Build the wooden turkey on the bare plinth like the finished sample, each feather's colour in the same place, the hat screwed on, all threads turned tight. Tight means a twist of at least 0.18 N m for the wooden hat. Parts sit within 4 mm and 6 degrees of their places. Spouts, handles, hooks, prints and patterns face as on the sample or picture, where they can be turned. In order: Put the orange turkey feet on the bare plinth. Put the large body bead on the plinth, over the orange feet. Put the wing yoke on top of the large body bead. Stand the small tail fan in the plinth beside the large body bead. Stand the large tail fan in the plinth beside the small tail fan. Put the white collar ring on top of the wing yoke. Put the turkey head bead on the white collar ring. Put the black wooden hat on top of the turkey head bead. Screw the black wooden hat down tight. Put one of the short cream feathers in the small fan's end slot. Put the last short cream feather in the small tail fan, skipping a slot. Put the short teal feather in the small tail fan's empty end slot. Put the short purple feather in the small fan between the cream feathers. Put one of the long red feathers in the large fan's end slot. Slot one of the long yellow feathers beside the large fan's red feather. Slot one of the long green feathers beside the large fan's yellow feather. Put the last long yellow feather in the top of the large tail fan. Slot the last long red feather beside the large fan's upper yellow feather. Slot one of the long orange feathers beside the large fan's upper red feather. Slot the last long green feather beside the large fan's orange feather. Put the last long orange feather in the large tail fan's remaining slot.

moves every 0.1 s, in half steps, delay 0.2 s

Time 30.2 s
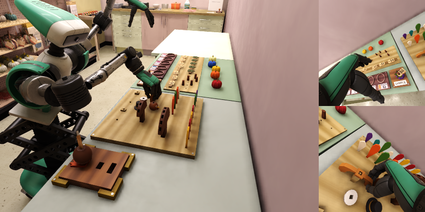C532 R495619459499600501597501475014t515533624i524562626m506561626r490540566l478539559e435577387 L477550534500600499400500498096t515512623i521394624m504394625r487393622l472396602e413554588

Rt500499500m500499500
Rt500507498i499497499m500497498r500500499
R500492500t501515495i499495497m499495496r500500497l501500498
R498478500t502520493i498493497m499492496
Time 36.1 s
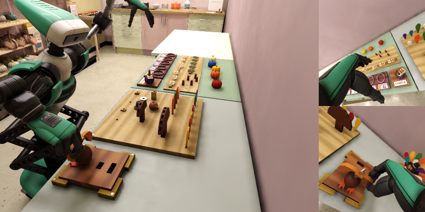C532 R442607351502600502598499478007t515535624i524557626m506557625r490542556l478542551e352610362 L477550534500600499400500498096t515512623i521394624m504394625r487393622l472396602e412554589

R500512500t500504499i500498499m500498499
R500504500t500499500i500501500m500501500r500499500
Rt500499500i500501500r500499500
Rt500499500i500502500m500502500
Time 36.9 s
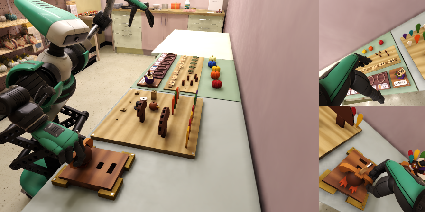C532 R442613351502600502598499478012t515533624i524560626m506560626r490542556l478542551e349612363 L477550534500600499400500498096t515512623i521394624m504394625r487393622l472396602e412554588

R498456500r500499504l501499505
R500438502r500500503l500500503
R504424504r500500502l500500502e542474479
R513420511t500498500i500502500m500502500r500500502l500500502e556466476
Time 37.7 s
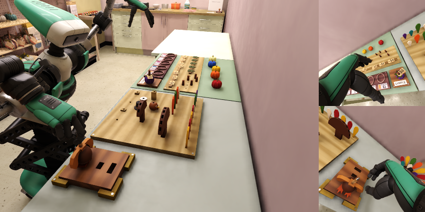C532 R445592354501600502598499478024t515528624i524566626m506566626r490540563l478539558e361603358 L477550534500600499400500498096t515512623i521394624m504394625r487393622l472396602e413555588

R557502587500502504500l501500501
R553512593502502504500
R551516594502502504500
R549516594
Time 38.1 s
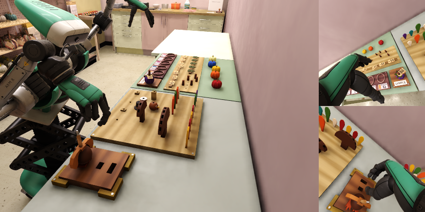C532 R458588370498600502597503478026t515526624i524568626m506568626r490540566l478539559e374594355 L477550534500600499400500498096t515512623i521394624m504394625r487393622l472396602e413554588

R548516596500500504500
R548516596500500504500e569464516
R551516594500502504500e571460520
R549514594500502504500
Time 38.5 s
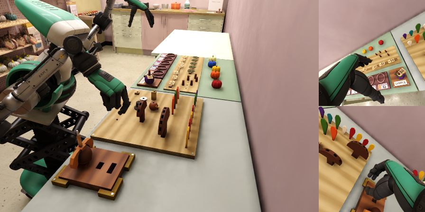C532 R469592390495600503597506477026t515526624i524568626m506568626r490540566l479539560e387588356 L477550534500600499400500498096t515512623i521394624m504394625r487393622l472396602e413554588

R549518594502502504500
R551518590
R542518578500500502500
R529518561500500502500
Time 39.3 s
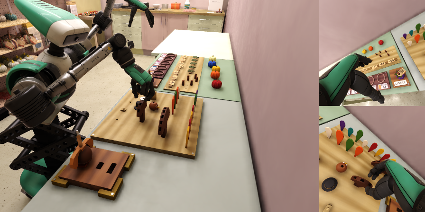C532 R486600424489599503596511476026t515526624i524568626m506568626r490540566l479539560e414577368 L477550535500600499400500498096t515512623i521394624m504394625r487393622l472396602e412554589

hold
hold
R500514500
R500526500e494506496
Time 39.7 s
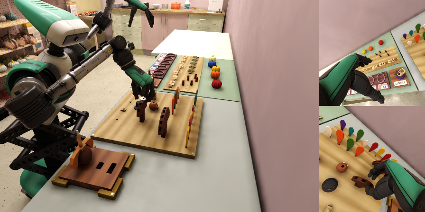C532 R486601424489599503596511476026t515526624i524568626m506568626r490540566l479539560e414578367 L477550534500600499400500498096t515512623i521394624m504394625r487393622l472396602e412554589

R498530500e492504495
R498524500t500503500i500496500m500496500
R498516500t500505500i500494500m500494500
R500506500t500505500i500494500m500494500
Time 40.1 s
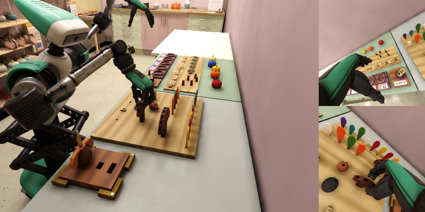C532 R486606424489599503596511476026t515526624i524568626m506568626r490540566l479539560e413578367 L477550534500600499400500498096t515512623i521394624m504394625r487393622l472396602e412554589

Rt500505500i500493500m500494500
Rt500504500i500493500m500494500
Rt500504500i500493500m500494500
Rt500504499i499497499m500498499
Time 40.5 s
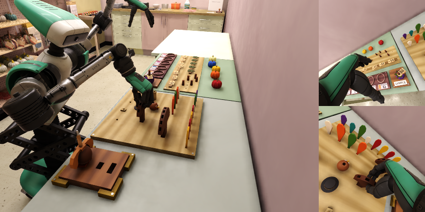C532 R486608424489599503596511476015t515531624i524561626m506561626r490540566l479539560e413579366 L477550534500600499400500498096t515512623i521394624m504394625r487393622l472396602e412554588

Rt501512496i499496497m499496497r500500498l500500498
Rt502519494i498493497m499494496r500500497
R498498500t502519494i498492497m499492496l501500497
R498492500i498490497m500491496r500500497
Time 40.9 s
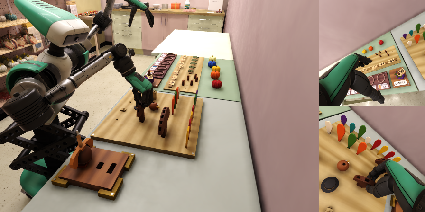C532 R486608424489599503596511476012t515532625i524558626m506559626r490540566l479539559e413579366 L477550534500600499400500498096t515512623i521394624m504394625r487393622l472396602e413554588

R500478500r500500497l501500497
R498466496r500500497
R490464479r500500497l500500498
R477468456r500500497l500500498
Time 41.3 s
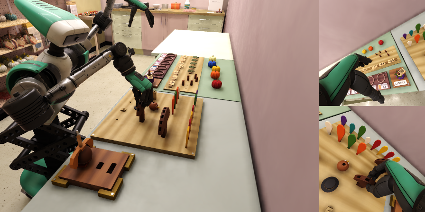C532 R486606424489599503596511476010t515533624i524558626m507559625r490540562l479539556e413579367 L477550534500600499400500498096t515512623i521394624m504394625r487393622l472396602e413554588

R466478427
R457486406500500498500r499501498l500501498
R452494398
R450494398500500498500
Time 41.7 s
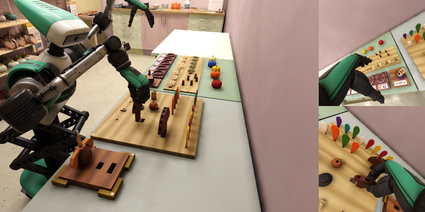C532 R482599415490599503596511476010t515533624i524558626m507559625r491540559l479539553e407580363 L477550534500600499400500498096t515512623i521394624m504394625r487393622l472396602e413554588

R452494400r500501499l500501499
R452494400498500498500
R452494398
R452494398r500501499l500501499
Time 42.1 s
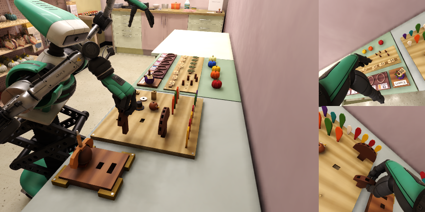C532 R472598393492600503597509476010t515533624i524558626m507559625r490541557l479541552e389587357 L477550534500600499400500498096t515512623i521394624m504394625r487393622l472396602e413554588

R454494400498500498500
R455496406e452530502 Le500498500
R466502429
R480510454
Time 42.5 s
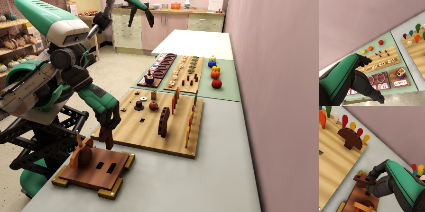C532 R462597371493600502597507476010t515533624i524558626m507559625r490542556l478542551e374593355 L477550534500600499400500498096t515512623i521394624m504394625r487393622l472396602e412554589

R492518479
R498516494
R500508502
hold
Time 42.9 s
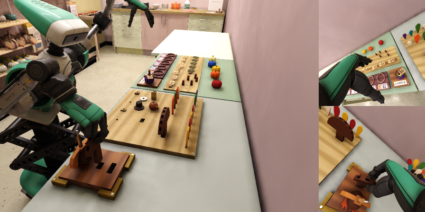C532 R457599360494600502597507476010t515533624i524558626m507559625r490542556l478542551e368597356 L477550534500600499400500498096t515512623i521394624m504394625r487393622l472396602e412554589

hold
hold
R502502496500502500500
R505506492
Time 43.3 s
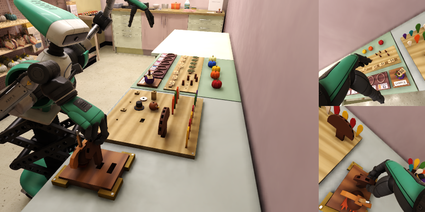C532 R457600360494600502597507475010t515533624i524558626m507559625r490542556l478542551e367598356 L477550534500600499400500498096t515512623i521394624m504394625r487393622l472396602e412554589

R505508492502504502500
R502508494
R502506496
R500506498
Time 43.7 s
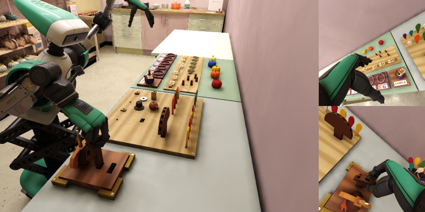C532 R458602359493600503596508473010t515533624i524558626m507559625r490542556l478542551e368598356 L477550534500600499400500498096t515512623i521394624m504394625r487393622l472396602e412554589

hold
hold
R500504500
hold
hold
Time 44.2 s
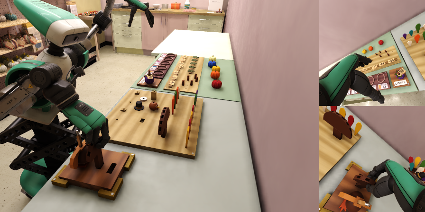C532 R458602359493600503596508473010t515533624i524558626m507559625r490542556l478542551e367598356 L477550534500600499400500498096t515512623i521394624m504394625r487393622l472396602e412554589

R498500500
R500498500
R500496500
R500494500
hold
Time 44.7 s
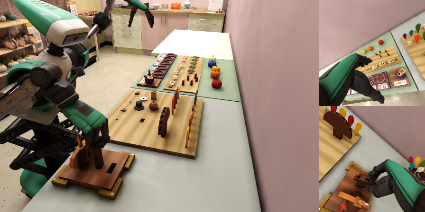C532 R458602359493600503596508473010t515533624i524558626m507559625r490542556l478542551e368598356 L477550534500600499400500498096t515512623i521394624m504394625r487393622l472396602e412554589

R500500502498500498500
R500506500
R500506500
R498504500t503518494m499492497r500501500
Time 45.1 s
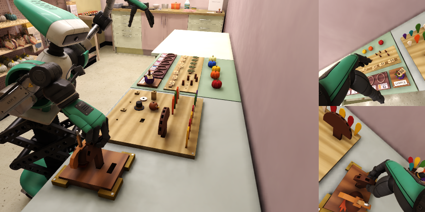C532 R458602359493600502596507473010t515533624i524558626m507559625r490542556l478542551e368597356 L477550534500600499400500498096t515512623i521394624m504394625r487393622l472396602e412554589

hold
hold
hold
R500500500
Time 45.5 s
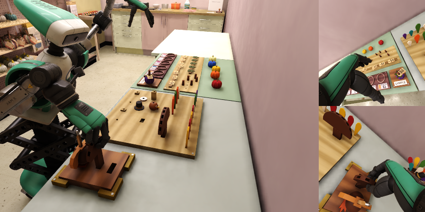C532 R458602359494600502596507473010t515533624i524558626m506559626r490543556l478542551e367598356 L477550534500600499400500498096t515512623i521394624m504394625r487393622l472396602e412554589

R500498500
R500496500
R498494500
R498496500
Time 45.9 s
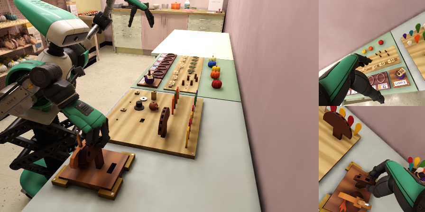C532 R458602359493600502596507473010t515533624i524558626m506559626r490543556l478542551e367598356 L477550534500600499400500498096t515512623i521394624m504394625r487393622l472396602e412554589

R500500500500500502500
R500506500
R500506500
R500504500
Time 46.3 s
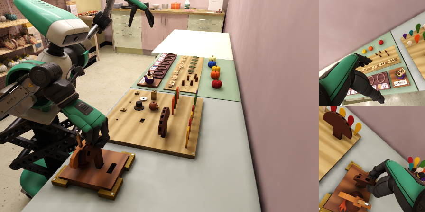C532 R458602359492600502596508473010t515533624i524558626m506559626r490543556l478542551e368597356 L477550534500600499400500498096t515512623i521394624m504394625r487393622l472396602e412554589

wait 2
R500500500
R500496500
R500494500
R500494500
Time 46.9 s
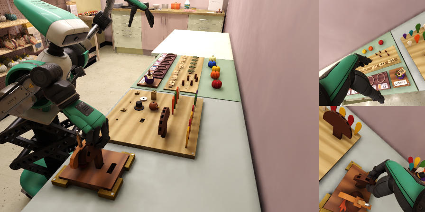C532 R458602359492600502596508473010t515533624i524558626m506559626r490543556l478542551e368597356 L477550534500600499400500498096t515512623i521394624m504394625r487393622l472396602e412554589

R500496500498498498500
R500502500
R500506500
R500508500
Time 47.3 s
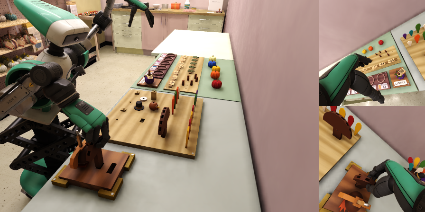C532 R458601359493600501596507474010t515533624i524558626m506559626r490543556l478542551e368597356 L477550534500600499400500498096t515512623i521394624m504394625r487393622l472396602e412554589

hold
hold
hold
R498502500
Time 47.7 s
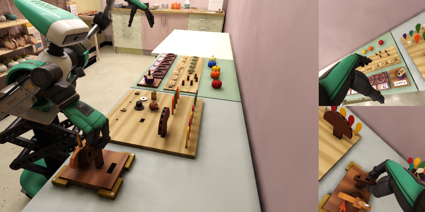C532 R458602359493600501596507474010t515533624i524558626m506559626r490543556l478542551e367597356 L477550534500600499400500498096t515512623i521394624m504394625r487393622l472396602e412554589

R498506500
R500510500
R500512500
R500514500
R500514500
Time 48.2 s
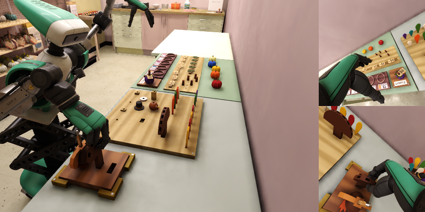C532 R458603359493600501596507474010t515533624i524558626m506559626r490543556l478542551e366598356 L477550534500600499400500498096t515512623i521394624m504394625r487393622l472396602e412554589

R500516500
R500518500
R500518500
R498518500
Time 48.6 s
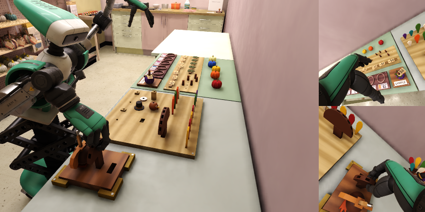C532 R458605359494600501596506474010t515533624i524558626m506558626r490543556l478542551e366598356 L477550535500600499400500498096t515512623i521394624m504394625r487393622l472396602e412554589

R498518498
R500518498
R500516500
hold
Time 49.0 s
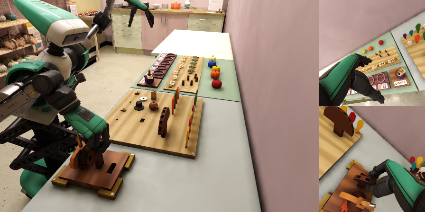C532 R458607359494600501596506474010t515533624i524558626m506558626r490543556l478542551e364599357 L477550535500600499400500498096t515512623i521394624m504394625r487393622l472396602e412554589

hold
R500508500e500508502
R500506500500500500500
R500504500
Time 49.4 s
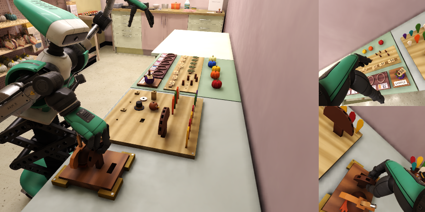C532 R458608359494600501596506474010t515533624i524558626m506558625r490543556l478542551e364599357 L477550535500600499400500498096t515512623i521394624m504394625r487393622l472396602e412554589

R498500502500498500500t502513496i499493498m500494498
Rt500505499i500497499m500498499
Rt500499500i500501500m500500499
Rt500499500m500501500
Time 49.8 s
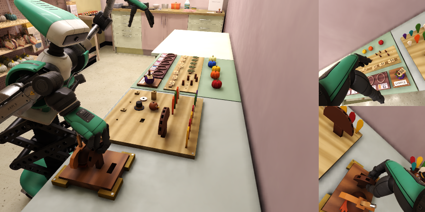C532 R458607359494600501596506474010t515533624i524558626m506558626r490543556l478542551e364600357 L477550534500600499400500498096t515512623i521394624m504394625r487393622l472396602e413554589

Rt500498500i499502500m500502500
R500500500t500498500i500502500m500503500
Rt500495500i500507500m500506500r500499501l500499501
Rm500506500r500497503
Rt500498500m500504500r500498506l501498505
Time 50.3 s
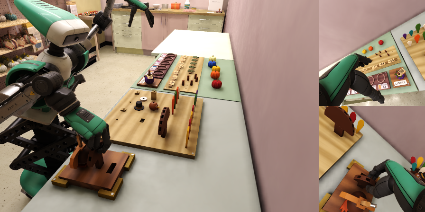C532 R458608359494600501597506475015t515530625i524560626m507561625r490543556l478542551e364600357 L477550534500600499400500498096t515512623i521394624m504394625r487393622l472396602e413554589

Rr500499504l501499504
Rr500500503l501499506
Rr500500502l500499504
R500498500i500500499r500500502l500499504
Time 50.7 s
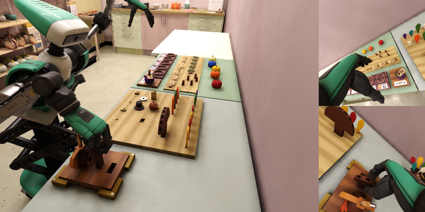C532 R458607359494600501597506475025t515527625i524567626m507566625r490540561l479540555e364600357 L477550534500600499400500498096t515512623i521394624m504394625r487393622l472396602e413554589

Rr500500502l500500502
R500496500r500500502
R500488500r500500502
R502476502r500500502
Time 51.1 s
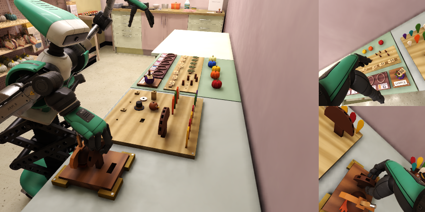C532 R458607359494600501597506475025t515527625i524566625m507567625r490540563l478539559e364599357 L477550534500600499400500498096t515512623i521394624m504394625r487393622l472396602e413554589

R509466509
R520462520t500499500m500501500
R545468538498500498500
R566478553
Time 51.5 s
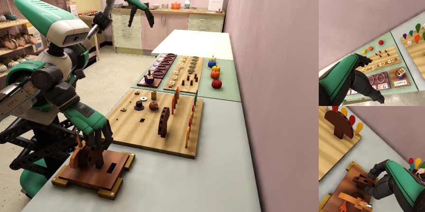C532 R459603360494600501597506475025t515527625i524567625m507567625r490540566l479539560e367598356 L477550534500600499400500498096t515512623i521394624m504394625r487393622l472396602e413554589

R577484564500500498500
R581484567
R581484567500500496500
R581486569
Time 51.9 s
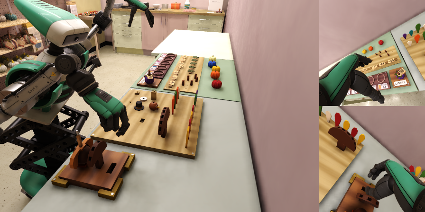C532 R471598370495600500597505475026t515526625i524567625m507567625r490540566l479539560e380591355 L477550534500600499400500498096t515512623i521394624m504394625r487393622l472396602e412554589

R579486569500500496500e576464524
R581486569e576462528
R581488567498500496500e576466534
R579496567498500496500e573472538
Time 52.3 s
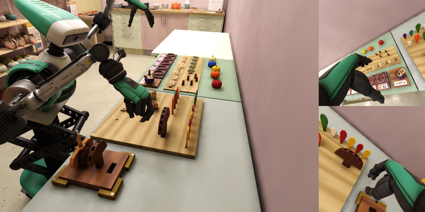C532 R489595385496600501597504475026t515526625i524567625m507567625r490540566l479539560e398584359 L477550534500600499400500498096t515512623i521394624m504394625r487393622l472396602e412554589

R566502555
R549506542
R526512522
R509514509
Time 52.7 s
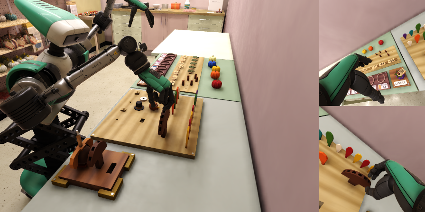C532 R505594398498600500597502475026t515526625i524567625m507567625r490540566l479539560e413577367 L477550534500600499400500498096t515512623i521394624m504394625r487393622l472396602e412554589

hold
hold
R500500500500500498500
R500500500
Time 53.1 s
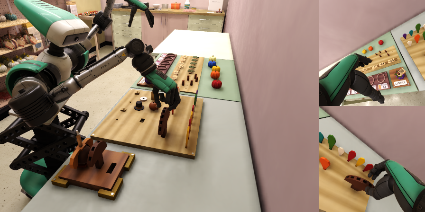C532 R509596401498600500597502475026t515526625i524567625m507567625r490540566l479539560e416577369 L477550534500600499400500498096t515512623i521394624m504394625r487393622l472396602e413554589

hold
hold
hold
R498512500
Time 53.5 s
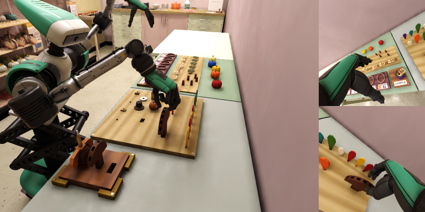C532 R509597401499600500597501475026t515526625i524567625m507567625r490540566l479539560e416578368 L477550534500600499400500498096t515512623i521394624m504394625r487393622l472396602e413554589

R498526500
R498530498
R498524500
R498514500
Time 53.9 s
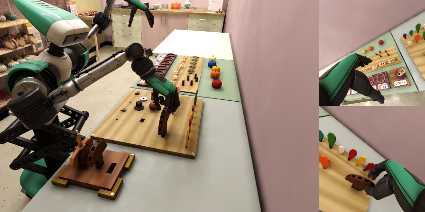C532 R509600401499600500597501475026t515526625i524567625m507567625r490540566l479539560e415579368 L477550534500600499400500498096t515512623i521394624m504394625r487393622l472396602e413554589

R500504500
hold
Rt500504500i500498501m500497500
R500500500t500507500i500496501m500495500
Ri500495500m500495500
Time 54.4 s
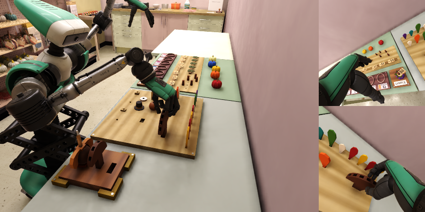C532 R509603401499600500597501475026t515526625i524567625m507567625r490540566l479539560e414580367 L477550534500600499400500498096t515512623i521394624m504394625r487393622l472396602e413554589

Rt500506500i500493500m500494500
Rt500506500i500493500m500494500
Rt500504500i500493500m500494500
Rt501505498i499497499m500498499
